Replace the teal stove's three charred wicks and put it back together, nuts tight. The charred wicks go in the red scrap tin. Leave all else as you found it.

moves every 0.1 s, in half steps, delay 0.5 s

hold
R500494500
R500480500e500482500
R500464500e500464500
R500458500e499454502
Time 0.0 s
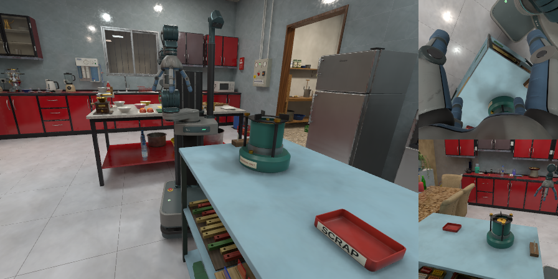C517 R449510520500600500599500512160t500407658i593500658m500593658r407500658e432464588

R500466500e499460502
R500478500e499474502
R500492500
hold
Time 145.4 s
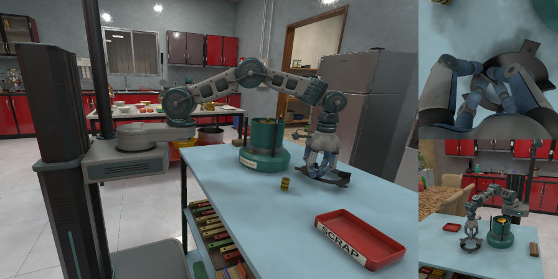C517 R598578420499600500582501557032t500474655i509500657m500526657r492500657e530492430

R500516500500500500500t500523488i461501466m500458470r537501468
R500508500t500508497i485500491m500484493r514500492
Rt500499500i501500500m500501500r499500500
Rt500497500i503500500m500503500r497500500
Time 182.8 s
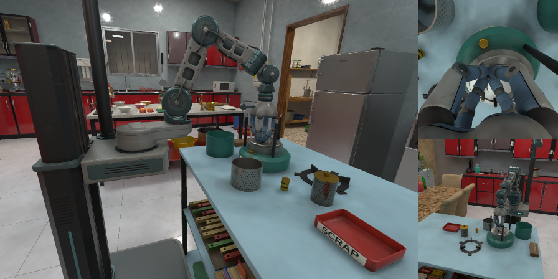C517 R554557459500600500554500584006t500488658i512500659m500513658r488500659e491458454

hold
Ri478500486m500480487
hold
hold
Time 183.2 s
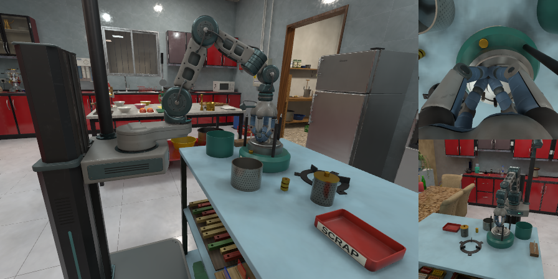C517 R554557459500600500554500584003t500490657i510500658m500512658r489500658e491458454

R501488498
R500474500
R500450500
R500430500
R500412500
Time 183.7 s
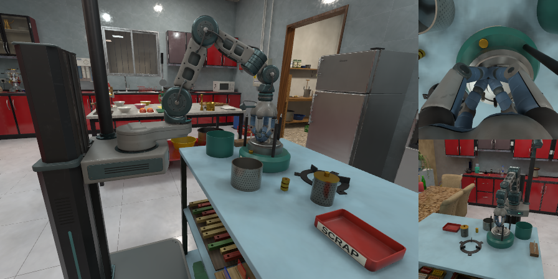C517 R554557459500600500554500584002t500490657i510500658m500511657r489500658e491458454

R499408497
R500422485498502499500
R500446465497506497500
R499468438497510492500
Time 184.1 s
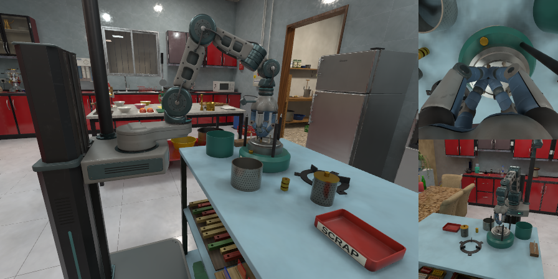C517 R555548459500600500554500584002t500490657i510500658m500511657r489500658e487456453

R500480412495514487500
R503490396492518483500
R508498390493520481500e477496483
R512508389493520481500
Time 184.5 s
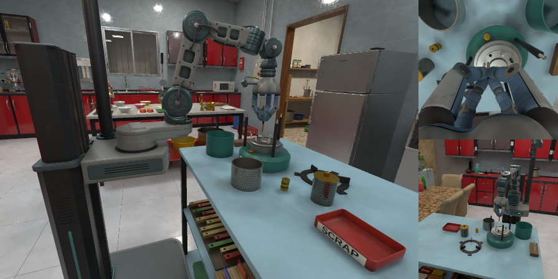C517 R555532456502600499555500583002t500490657i510500658m500511657r489500658e482455451

R514516390493520481500t500512493
R520524393493518481500
R523532394494518480500
R528540399494520480500
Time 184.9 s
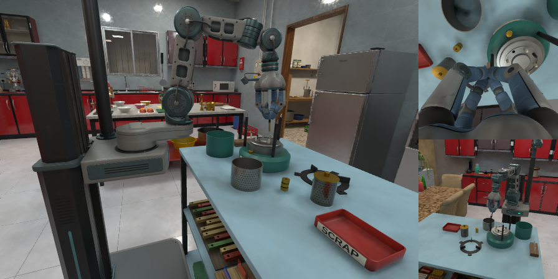C517 R556529436513599494565496576002t500490657i510500658m500511657r489500658e477453447

R531544402494520480500
R534548404496518479500
R535552406498516479500
R535552406498516479500
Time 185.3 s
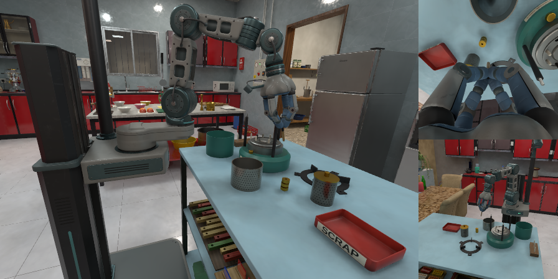C517 R560534413524596488573490567002t500490657i510500658m500511657r489500658e478453441

R535554408496516479500
R535554408497516477500
R535554406499516478500
R535552406501516478500
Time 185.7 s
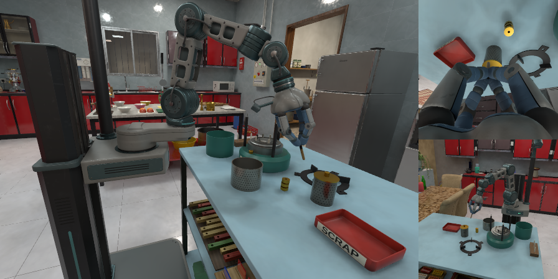C517 R568543393536592482580480557002t500490657i510500658m500511657r489500658e485455433

R536552409501516478500
R532548420501514478500
R528540433499510482500
R519528452499506487500
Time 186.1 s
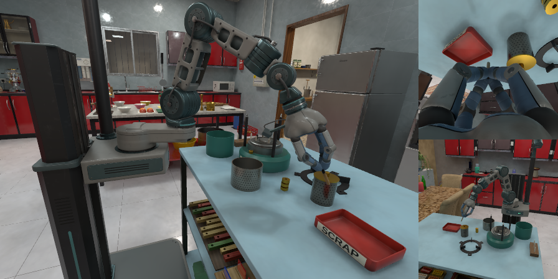C517 R575554373546585476582469548002t500490657i510500658m500511657r489500658e494459420

R513518471500504491500
hold
R503502497
hold
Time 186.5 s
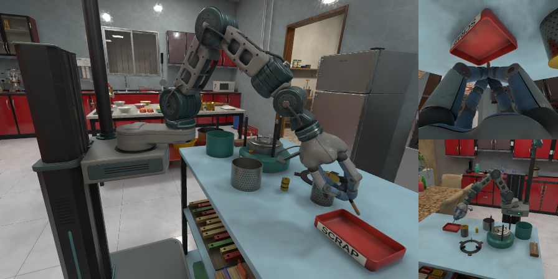C517 R582564356555579472582458540002t500490657i510500658m500511657r489500658e502466407

hold
hold
R499508502
R499516502m499480487r523500485
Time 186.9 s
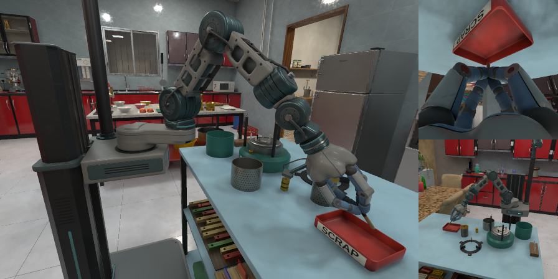C517 R584566352557577471581455538002t500490657i510500658m500511657r489500658e504468403

R500530500
R500536500
R500534500
R500528500
R500520500
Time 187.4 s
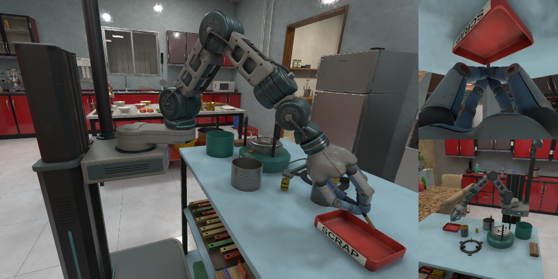C517 R584567352557577471581455538002t500490657i510500658m500511657r489500658e504469403

R500516500
R500508500
hold
hold
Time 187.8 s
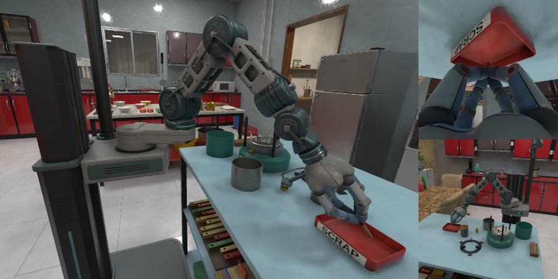C517 R584574352557577471581455539002t500490657i510500658m500511657r489500657e507472400

Rt500509496i483500490m499484491r517500490
Rt500503498i494500497m500495497r506500497
Rt500499500i501500500m500501500r499500500
Rt500497500i503500500m500503500r497500500
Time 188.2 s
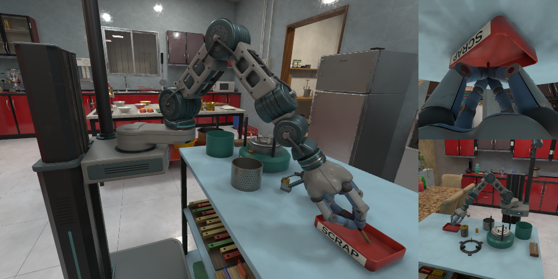C517 R584577352557577471580455539002t500490657i510500658m500511657r489500657e508473400

Rt500495500i505500500m500505500r495500500
Rt500494500i507500499m500505500r495500499
Rt500496500i505500499m500503500
Ri502500500r498500500
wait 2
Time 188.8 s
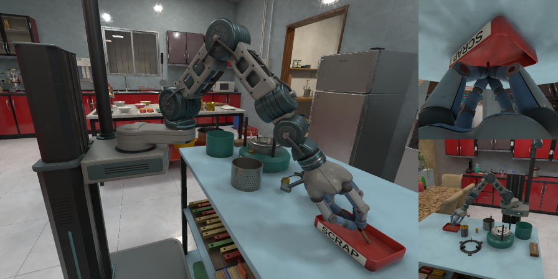C517 R584577352557577471580455539007t500487657i513500658m500514657r487500658e508473400

R500490500
R499476502r501500500
R498458510
R495446522502500501500
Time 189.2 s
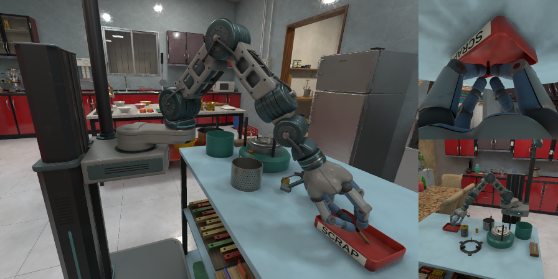C517 R584577352557577471580455539015t500483657i518500658m500517657r482500657e508473400

R489444548505502504500
R483446571505502509500t500499500m500501500r499500500
R480446589505500509500
R477446595507500510500
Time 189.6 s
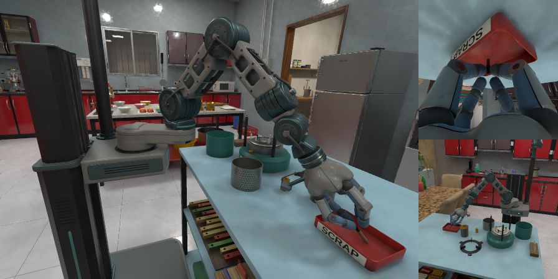C517 R584573352557577471580455539015t500483657i517500658m500517657r482500658e506470402

R477446595507502510500
R479444596506502511500
R478444598506500511500
R478446598506500511500
